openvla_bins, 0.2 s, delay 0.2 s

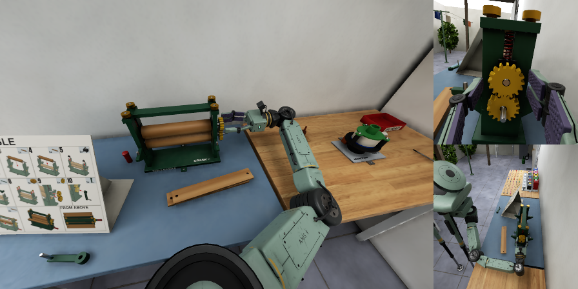R 41 -83 605, -98 12 -12, -17 -74 65, 64. Base. Camera 515, 0 -73 -68

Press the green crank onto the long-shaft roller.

131 115 114 148 131 122 98 128 128 128
